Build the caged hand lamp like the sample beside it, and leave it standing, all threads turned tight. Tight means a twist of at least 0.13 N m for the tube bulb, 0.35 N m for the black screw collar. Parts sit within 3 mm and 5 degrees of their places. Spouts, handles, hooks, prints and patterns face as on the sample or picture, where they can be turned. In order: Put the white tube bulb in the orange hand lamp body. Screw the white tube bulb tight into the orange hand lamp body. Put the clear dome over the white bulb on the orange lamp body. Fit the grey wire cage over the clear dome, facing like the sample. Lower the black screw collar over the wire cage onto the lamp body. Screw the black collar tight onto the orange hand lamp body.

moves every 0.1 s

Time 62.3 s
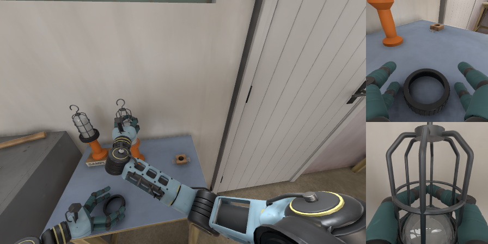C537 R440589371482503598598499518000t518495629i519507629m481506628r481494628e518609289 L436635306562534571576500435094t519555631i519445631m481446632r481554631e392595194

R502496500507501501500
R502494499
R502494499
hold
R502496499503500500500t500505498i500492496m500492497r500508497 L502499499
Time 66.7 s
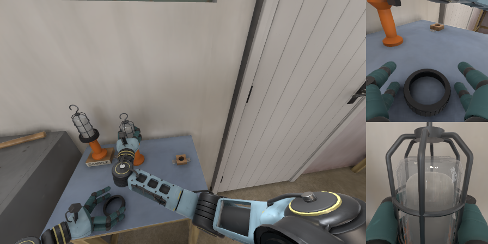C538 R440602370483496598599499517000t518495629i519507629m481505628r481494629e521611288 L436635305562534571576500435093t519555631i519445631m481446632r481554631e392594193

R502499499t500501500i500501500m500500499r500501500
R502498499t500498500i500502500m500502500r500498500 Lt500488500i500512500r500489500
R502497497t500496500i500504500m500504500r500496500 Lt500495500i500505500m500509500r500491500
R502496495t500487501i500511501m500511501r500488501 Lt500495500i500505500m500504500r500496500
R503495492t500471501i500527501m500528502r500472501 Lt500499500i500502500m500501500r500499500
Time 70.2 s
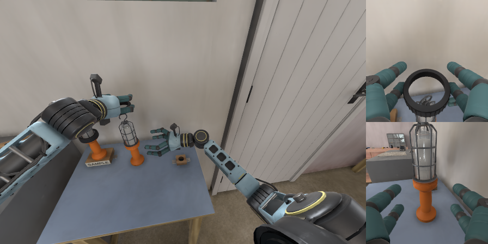C538 R465611358401511504504501600078t518453631i519547631m481547631r481453631e565612294 L443559359501534594600500499061t519538631i519462631m481458631r481542631e399570251

R497511499 Lm500524497r500476497
hold
Lm500525497r500475497
Lm500526496r500474496
hold
Lm500527496r500473496
hold
R499499498 Lm500528496r500472495
L499499498m500529495
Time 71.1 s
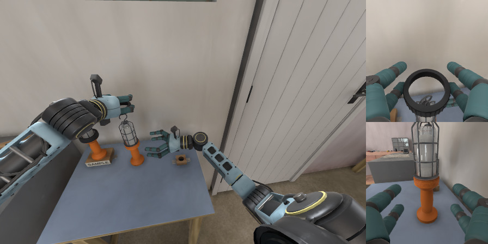C538 R464613358400508501501500600078t518453631i519547631m481547631r481453631e562613294 L443560359501534594600500499061t519538631i519462631m481458631r481542631e399570251

R498499498 Lr500471495
R499499498 Lm500530495r500470495
Lr500470494
Lm500531495r500469494
Lm500532494
Lr500468494
R497501499t500506500i500495500m500494500r500505500 Lm500533494r500468493
R492504499 Lr500467493
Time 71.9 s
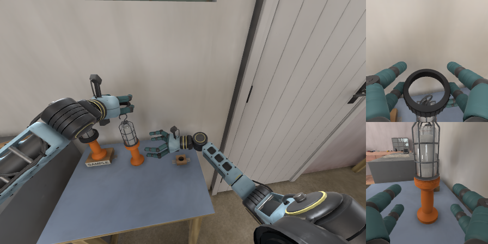C538 R464613358400508501501500600078t518453631i519547631m481547631r481453631e562614294 L443560359501534594600500499061t519538631i519462631m481458631r481542631e399570251

R483510499i500495500 Lm500534493
R471516499t500505500i500495500m500495500r500505500 Lr500466493
R462522500t500505500i500495500m500495500r500505500 Lm500535493
R456526499t500505500i500495500m500495500 Lr500465492
R460524499t500505500i500495500m500495500r500505500 Lm500536492
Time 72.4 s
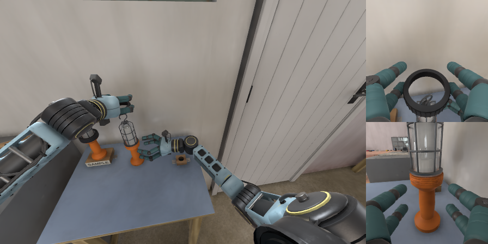C538 R453619358400507501501501600060t518463631i519539631m481539631r481461631e552614295 L443560359501534594600500499061t519538631i519462631m481458631r481542631e399570251

R468519499t500505500i500495500m500495500r500505500 Lr500464492
R480512499t500505500i500495500m500495500r500505500 L500499498m500537492
Rt500505500i500495500m500495500r500505500 Lr500463491
Rt500505500i500495500m500495500r500505500 Lm500538491
Rt500505500i500495500m500495500r500505500 Lr500462491
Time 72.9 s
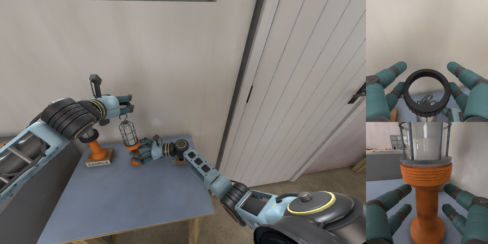C538 R444625358400508501501500600047t518470631i519533631m481532631r481467631e545613296 L443559359501534594600500499061t519538631i519462631m481458631r481542631e399570251

Rt500505500i500495500m500495500r500505500 Lm500539491
R500499499t500505500i500495500m500495500r500505500 Lm500539490r500461490
Rt500505500i500495500m500495500r500505500 Lm500540490
R500500499t500505500i500495500m500495500r500506500 Lr500460490
Rt500505500i500495500m500495500r500506500 Lm500541490
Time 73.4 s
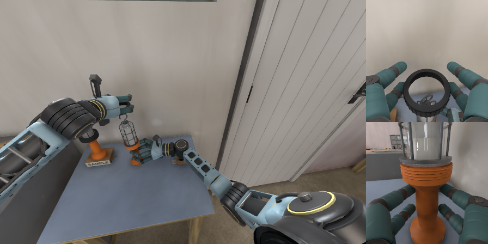C538 R444625358400508501501500600033t518477631i519526631m481526631r481474631e545613296 L443560359501534594600500499061t519538631i519462631m481458631r481542631e399570251

Rt500499500i500495500m500495500r500506500 Lm500541489r500459489
Ri500495500m500501500r500506500
Ri500501500m500501500r500503500 Lm500542489
Rt500514496i500482494m500481494r500519493 Lr500458489
Rt500527489i500464482m500463482r500536481
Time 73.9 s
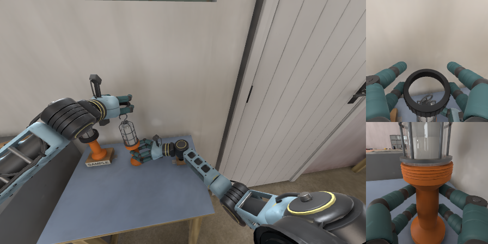C538 R444625358400508501501501600028t518479631i519523631m481523631r481479631e544613296 L443559359501534594600500499061t519538631i519462631m481459631r481542631e399570251

Rt500534483i500453470m500453470r500546468 L500501499m500543489
Rt500532483 L500508499r500457489
Rt500531484i500455470 L500518499499501500500m500543488
Rr500544470 L500533498r500457488
L500544498e499522490
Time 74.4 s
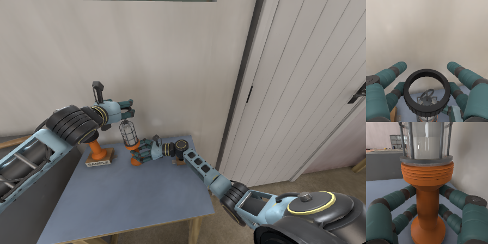C538 R444625358400508501501500600026t518480630i519522631m481522631r481480631e544613296 L442566359502535594600500498061t519538631i519462631m481459631r481542631e399572250

L501545498e500522490
L501540499e501518492
L501531499
L501526499
L500526499
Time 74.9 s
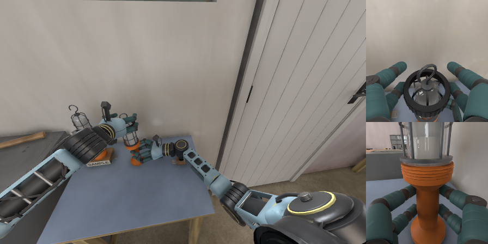C538 R444625358400508501501500600026t518480630i519522631m481522631r481480631e544613296 L443581359502535594600500498061t519538631i519462631m481459631r481542631e399580246

L500529499
L500538499e504517493
L501544499e506519493
L501544499e506519493
L502538499e507517494
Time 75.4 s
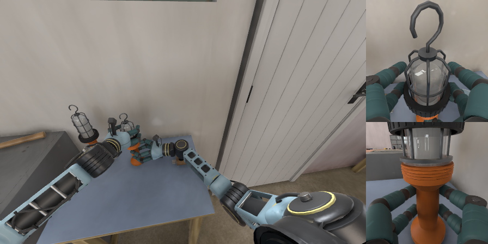C538 R444625358400508501501500600026t518480630i519522631m481522631r481480631e544613296 L443596359502535594600500498061t519538631i519462631m481459631r481542631e401587243

L501528499e506513496
L501520499e504508497
L500513499500504500500
L500507499500509500500
L499503499500516500500
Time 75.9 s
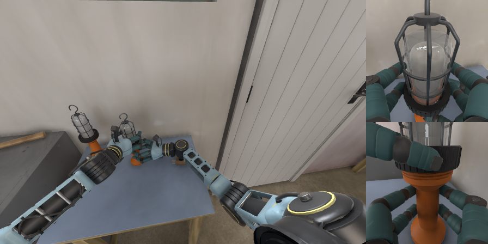C538 R444625358400508501501500600026t518480630i519522631m481522631r481480631e544613296 L443603359507535594600500493061t519538631i519462631m481459631r481542631e401590242

L499503499500521500500
L499503499499524500500
L500503499499524500500e478450505
L500503499499521499500
L498503499500515499500
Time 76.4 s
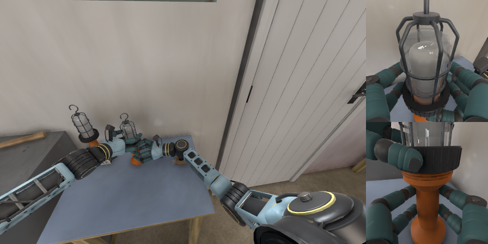C538 R444625358400508502502500600026t518480630i519522631m481522631r481480631e545613296 L444603359533535588594500465061t519538631i519462631m481458631r481540631e393575242

L496502500
hold
hold
hold
hold
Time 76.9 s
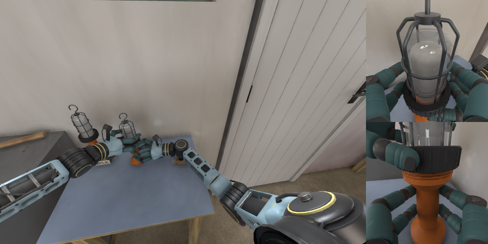C538 R444625358400508502502500600026t518480630i519522631m481522631r481480631e544613296 L443603359539534585591499458061t519538631i519462631m481458631r481541631e392567244

L506504498499508500500
L504503499500512500500
L498501500500516501500
L493501501500518501500
L494500501499521501500e532468527
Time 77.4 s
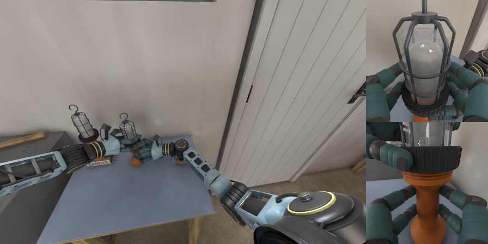C538 R444625358400508502502501600026t518480630i519522631m481522631r481480631e544613296 L444603359554533577582500443061t519538631i519462631m481457631r481540631e398546252

L496500501499524501500e528492523
L497500500498523501500e521508519
L499498498499518501500
L500496498499511501500
L500496498
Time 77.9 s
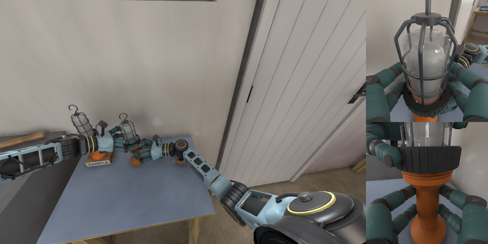C538 R444625358400508502502500600026t518480630i519522631m481522631r481480631e545613296 L444603359571535561565499424061t519538631i519462631m481458631r481541631e406546258

hold
hold
hold
Lt500513500i500491500m500509500r500491500
Lm500492499r500509499
Lt500512499i500491499m500491499r500509499
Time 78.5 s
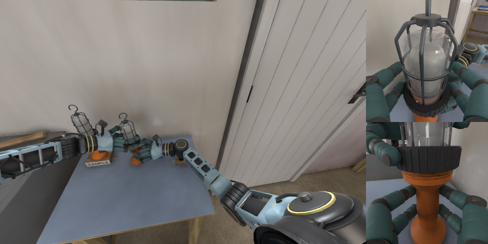C538 R444625358400508502502500600026t518480630i519522631m481522631r481480631e545613296 L444603359572535560564499424075t519547632i519456631m481457631r481543631e406546258

Lt500509500i500493500m500491499r500509499
Ri500455469m500454469r500544471 Lt500507500i500495500m500496500
Lm500501500r500500501
Li500496500r500497501
Li500496500m500503501
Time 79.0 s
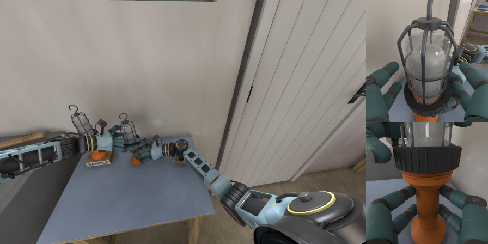C538 R444625358400508501501500600026t518480630i519522631m481522631r481480631e545613296 L443602359572535560564499423091t519557631i519450631m481450631r481550631e406545258

hold
Li500497500
Li500497500m500501500
Li500497500
Li500497500
hold
L504501497503500498500
L510504494507500493500e489522495
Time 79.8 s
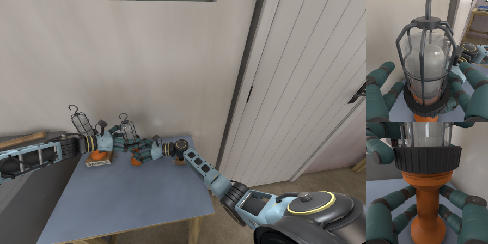C538 R444625358400508501501500600026t518480630i519522631m481522631r481480631e545613296 L444602359572534560564500423098t519557631i519443631m481453631r481548631e406546258

L516505496511500488500e488536495
L520505503513500485500
L514504513512499486500
L500502522508497490500m500508501
L486501518504494494500m500512501
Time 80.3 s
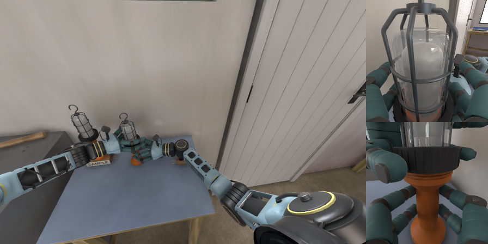C538 R444625358400508501501500600026t518480630i519522631m481522631r481480631e545613296 L448604363575512565565500424098t519557631i519443631m481453631r481548631e406560258

L477500503502493498500m500506501
L474500487501492499500m500499500
L471500477501492500500r500495500
L471500476500492500500m500496500r500490500
L471499480500493500500r500487501
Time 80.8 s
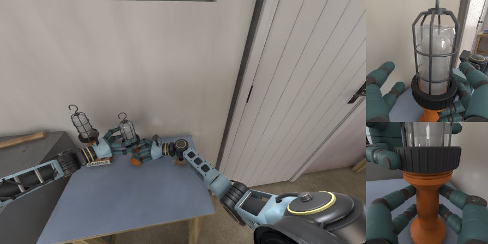C538 R444625358400508502502501600026t518480630i519522631m481522631r481480631e544613296 L438604358568510573573500432098t519557631i519443631m481454631r481554630e399560252

L481499482500494500500m500498500
L498500481500495500500r500487501
L515499478501496501500
L526499475501496501500r500491500
L526499483500496500500r500495500
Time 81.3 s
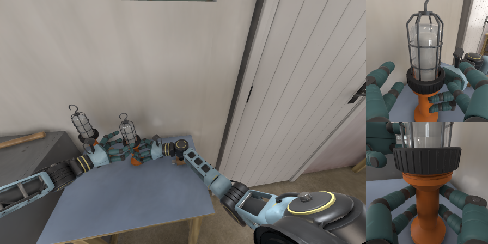C538 R444625358400508501502500600026t518480630i519522631m481522631r481480631e545613296 L439604350562510578578500438098t519557631i519443631m481453631r481542631e391560243

L519499499500495500500
L515499515500494500500e509510511
L516500524500494500500m500502500
L520500528500494500500m500505500
L522500530500493500500m500510500
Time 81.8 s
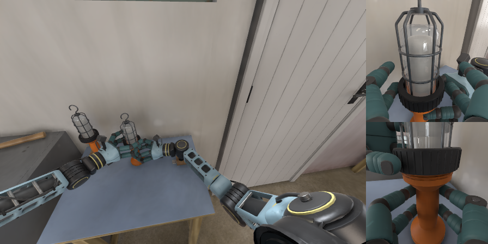C538 R444625358400507502502500600026t518480630i519522631m481522631r481480631e545613296 L445604357555511583583500444098t519557631i519443631m481448630r481540631e393565245

L513500529500493500500m500514501
L495500526500492500500m500517501
L482500514500492499500m500517501
L477500496500492499500m500511501
L478500480500492500500m500496500
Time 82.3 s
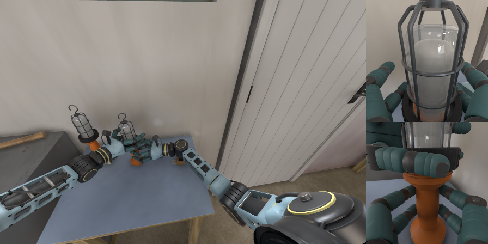C538 R443625358400508501501501600026t518480630i519522631m481522631r481480631e544613296 L443604364546510588588499453098t519557631i519443631m481466632r481546631e396570248

L479500470500492500500m500489500
L479500469501493500500m500488499
L478500472501493500500m500491499
L489499477501494501500
L505499482501495501500
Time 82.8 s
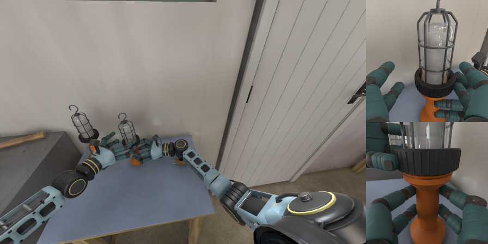C538 R444625358400508502502501600026t518480630i519522631m481522631r481480631e544613296 L437605353538511592592499462098t519557631i519443631m481453631r481550630e392586232

L519499484501496501500m500499500
L527500485501495501500r500492500
L525500490500494500500r500496500
L516500503500493500500
L507500516500493500500
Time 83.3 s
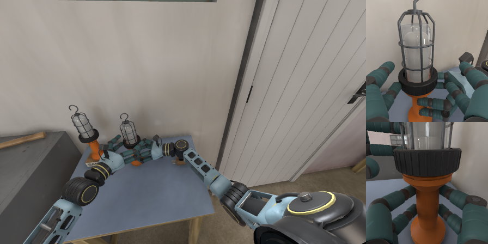C538 R444625358400508502502500600026t518480630i519522631m481522631r481480631e544613296 L445604351532511594595500468098t519557631i519443631m481450630r481540631e409608224

L505500527501493499500m500505501
L508500533501493499500m500508502
L511499535501493499500m500512502
L506499532500493500500m500516502
L491499524500493500500m500518501
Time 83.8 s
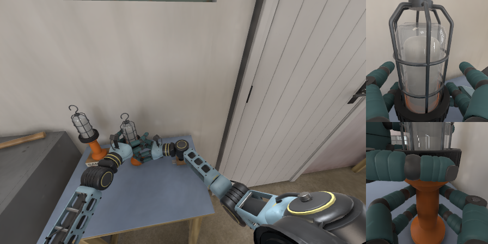C538 R444625358400507502502501600026t518480630i519522631m481522631r481480631e544613296 L446605363522510597598500478098t519557631i519443631m481455632r481539631e422611234

L480500511500493500500m500517500
L480500493500493500500m500511499
L486499477500492500500m500496499
L490500467500492500500m500488500r500494500
Rt501530485m500454468r500543472 L490500465500492500500m500486500
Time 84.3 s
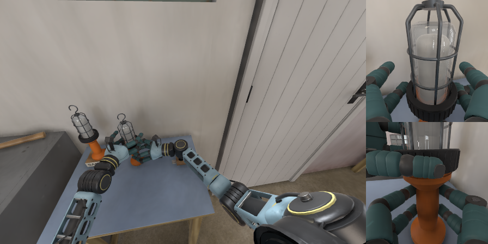C538 R443625358400508501501500600026t518480630i519522631m481522631r481480631e544613296 L440605358512511599599499488098t519557631i519443631m481460632r481550630e428615231

L488500467501493501500
L496499473501494501500
L521499481e531511485
L537499493e539507496
L531498506r500492500e528502508
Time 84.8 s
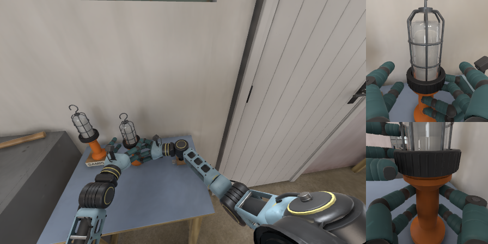C538 R444625358400508501501500600026t519480630i519522631m481522630r481480631e544613296 L444605350505510599600500495098t519557631i519443631m481453632r481541631e439620222

L514498517500499500500e511496518
L502499526e499491526
L500499532m500505500e497488531
L502499535m500510500e499486533
L499499531m500513500e495486530
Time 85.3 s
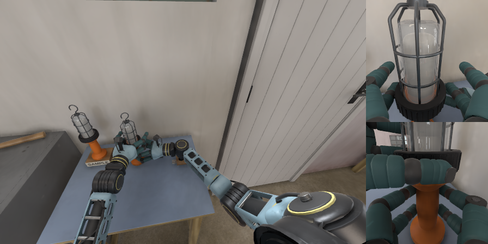C538 R444625358400507502502501600026t519480630i519522631m481522630r481480631e544613296 L446605362504511599600500496098t519557631i519443631m481449630r481539631e442617231

L486499521e484488521
L477499507e477493508
L478499489m500507500e480501492
L486499475m500503500e487508479
L492500466e492511471
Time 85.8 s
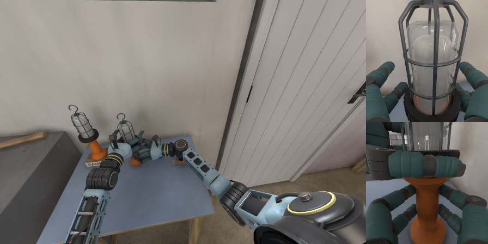C538 R443625358400508501501500600026t519480630i519522631m481522630r481480631e544613296 L440605361504510599600500496098t519557631i519443631m481460630r481548630e436616233

L493500465e491511469
L489500467e487508471
L495500473e493507477
L519500481e516507485
L536500493e532505496
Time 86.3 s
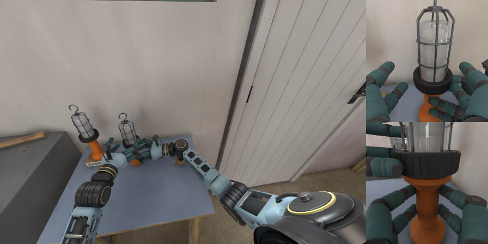C538 R444625358400508501502500600026t519480630i519522631m481522630r481480631e545613296 L441605350505511599600500495098t519557631i519443631m481461631r481543630e435620222

L530499506r500492500e526501507
L513499517e511496517
L502500526
L500500532
L502500535
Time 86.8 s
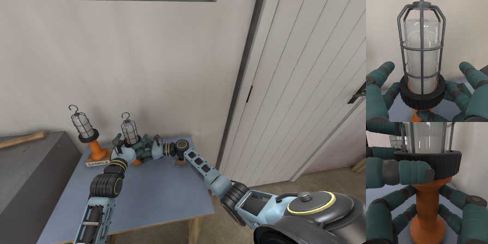C538 R444625359400507502502501600026t519480630i519522631m481522630r481480631e545613296 L445605359504510599600501496098t519557631i519443631m481450630r481538630e442619228

L499500532
L486499522
L477499507
L478499489
L489500477m500503500
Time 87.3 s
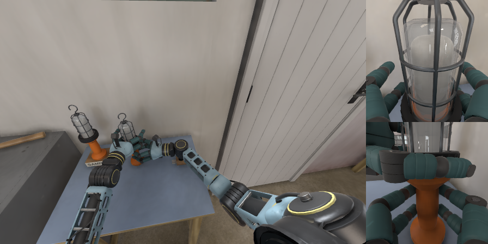C538 R443625358400508501501500600026t519480630i519522631m481522630r481480631e544613296 L441605364505510599600500495098t519557631i519443631m481460631r481544630e437615235

L501500474
L507500479
L507500488
hold
Lm500504500r500495500
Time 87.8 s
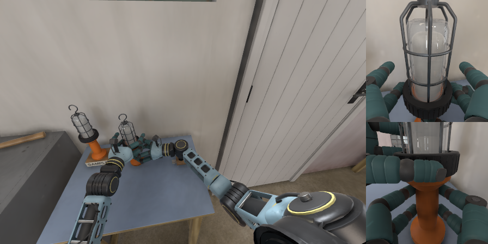C538 R444625358400508501501500600026t519479630i519521630m481522630r481480631e544613296 L442605358505510599600500495098t519557631i519443631m481458631r481543631e439618229

Lr500496500
Lr500497500
hold
L506500499
L512500503
L514500512
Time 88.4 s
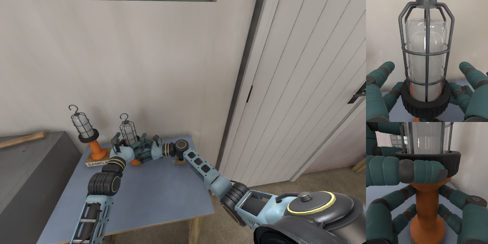C538 R444625358400508501501500600026t519480630i519522630m481522630r481480631e545613296 L444605359505510599600500495098t519557631i519443631m481455631r481542631e440618230

L511500521
L497500522
L481500515
L477499498
L482499481
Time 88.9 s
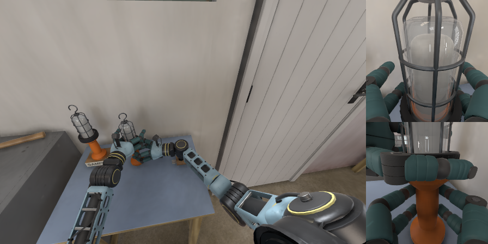C538 R443625358400508501501500600026t519479630i519521630m481522630r481480631e544613296 L441605364505510599600500495098t519557631i519443631m481462631r481545630e438615235

L490500469e487509474
L493500464e488511469
L491500466e486509470
L489500469e486507473
L507500477e504507481
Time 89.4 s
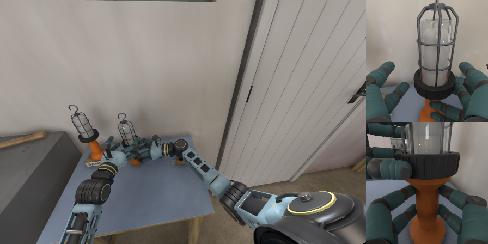C538 R443625358400508501501500600026t519480630i519522630m481522630r481479631e544613296 L438605352505511599600500495098t519557631i519443631m481463631r481551630e434619224

L532500486e528507489
L536500499e532503502
L522499511r500496500e519498512
L505500522e503493522
L499500530e497490529
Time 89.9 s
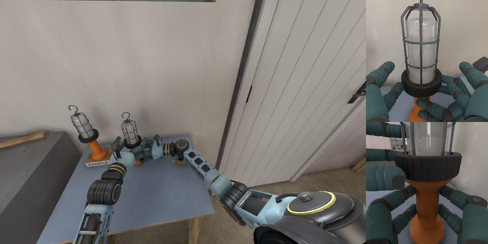C538 R444625359400507502502501600026t519480630i519522630m481522630r481480631e544613296 L445606354504511599600501496098t519557631i519443631m481453630r481541630e441620224

L500500535r500499500e498487533
L503500535e499486533
L493499527e490487526
Rt499530485i501455470m501455469r501544472 L480499516e479490515
Ri501455470m501455469r501544472 L476499498e477497499
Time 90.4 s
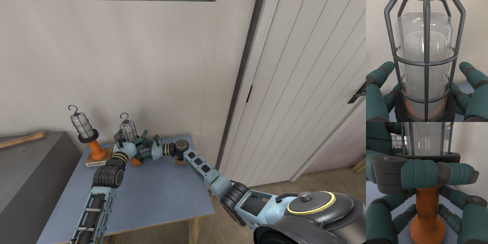C538 R444625358400507502502501600026t519480630i519522630m481522630r481480631e544613296 L442606365505510599600500495098t519557631i519443631m481460631r481540630e439615235

Ri501455470m501455469r501544472 L482499482e484504486
Ri501455470m501455469r501544472 L496499476498499500500e502509482
Ri501456470m501455469r501544472 L506499479495497500500e517508487
Ri501456470m501455469r501544472 L508499487495497501500
Ri501456470m501455468r501544471 Lr500492500
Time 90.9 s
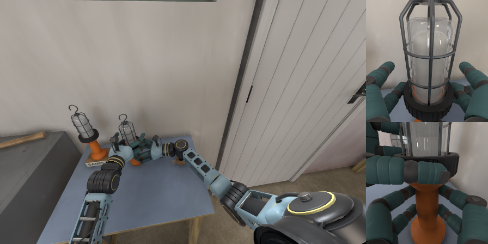C538 R444625358400508501501500600026t518479630i519521630m481522630r481479631e544613296 L442606359502514599600500498098t519557631i519443631m481459631r481545631e440618230

Ri501456471m501455469r501544472 Lm500505500r500495500
Ri501456471m501455469r501544471 Lr500497500
hold
hold
Lt500491500i500509500m500499500r500499501
Lt500489500i500512500m500499500
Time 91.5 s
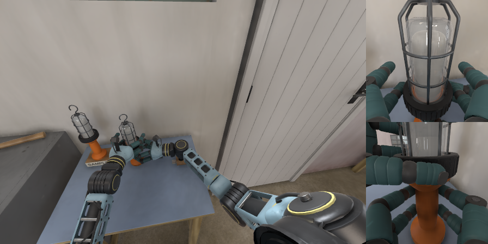C538 R444625358400508501501500600026t518479630i519521630m481521630r481479631e544613296 L442606359502515599600500498091t519553631i519446631m481458631r481545631e441618230

L500500497499501499500t500489500i500512500m500500499r500499500
Lt500489500i500511500m500500499r500500499
L500499499500502500500t500498500i500504500m500506500r500495500
L500499499500503500500t500489500i500519500m500523498r500477499
L500499499500503500500t500478497i500537493m500541490r500458491
